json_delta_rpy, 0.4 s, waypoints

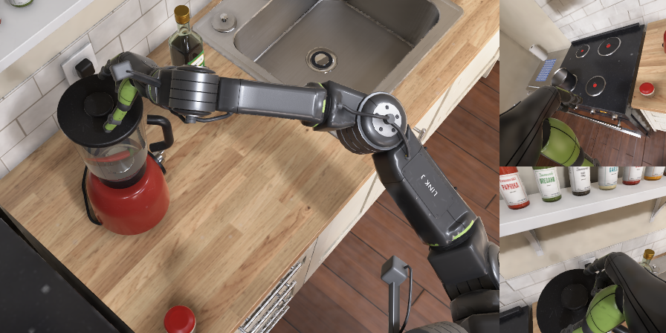R 644 -525 405, 65 8 -75, 12 -99 0, 61, tips 15 -5 124, 15 99 125, 6 43 74, -10 40 66, -22 39 60. L 359 -50 446, 0 0 -100, -100 0 0, 96, tips 15 12 123, 21 -106 124, 4 -106 125, -13 -107 122, -28 -104 102. Camera 458 67 1287, -4 -45 -89, -100 7 1

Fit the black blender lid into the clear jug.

{"right": {"position": {"x": -62.6, "y": 31.8, "z": 23.0}, "rotation": {"roll": 0.4, "pitch": 0.0, "yaw": 0.1}, "index": {"index_x": 0.1, "index_y": -0.1, "index_z": 0.0}, "middle": {"middle_x": 0.0, "middle_y": 0.3, "middle_z": -0.6}, "ring": {"ring_x": 0.0, "ring_y": 0.1, "ring_z": -0.4}, "little": {"little_x": 0.5, "little_y": 0.5, "little_z": -0.4}}, "left": {"position": {"x": -0.9, "y": -0.1, "z": 0.3}, "rotation": {"roll": -0.1, "pitch": -0.1, "yaw": 0.0}}}
